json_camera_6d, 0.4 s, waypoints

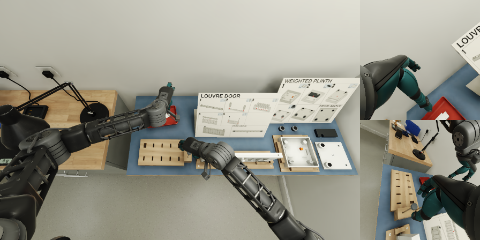R 45 150 731, 1 38 92, -81 -54 23, 53, tips 15 13 125, 24 81 125, 6 81 126, -10 40 66. L -49 -108 795, 5 6 100, -16 99 -5, 96, tips 15 12 123, 23 -104 125, 6 -106 125, -10 -40 66. Base. Head 16 67. Camera 1733, 0 -39 -92
{"right": {"position": [0.045, 0.150, 0.731], "rotation": [-0.585, 0.751, -0.306, -0.811, -0.538, 0.230], "gripper": 0.053, "thumb": [0.015, 0.013, 0.125], "index": [0.024, 0.081, 0.125], "middle": [0.006, 0.081, 0.126], "ring": [-0.010, 0.040, 0.066]}, "left": {"position": [-0.049, -0.108, 0.795], "rotation": [0.985, 0.160, -0.064, -0.163, 0.985, -0.054], "gripper": 0.096, "thumb": [0.015, 0.012, 0.123], "index": [0.023, -0.104, 0.125], "middle": [0.006, -0.106, 0.125], "ring": [-0.010, -0.040, 0.066]}, "base": [0.000, 0.000, 0.000], "head": [0.272, 1.170]}

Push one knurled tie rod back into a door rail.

{"right": {"position": [0.047, 0.159, 0.764], "rotation": [-0.578, 0.741, -0.342, -0.816, -0.530, 0.232], "gripper": 0.038, "thumb": [0.015, 0.020, 0.125], "index": [0.024, 0.072, 0.125], "middle": [0.006, 0.072, 0.125], "ring": [-0.010, 0.040, 0.066]}, "left": {"position": [-0.049, -0.108, 0.795], "rotation": [0.985, 0.160, -0.064, -0.163, 0.985, -0.054], "gripper": 0.096, "thumb": [0.015, 0.012, 0.123], "index": [0.024, -0.106, 0.125], "middle": [0.006, -0.106, 0.125], "ring": [-0.010, -0.040, 0.066]}, "base": [0.000, 0.000, 0.000], "head": [0.272, 1.170]}
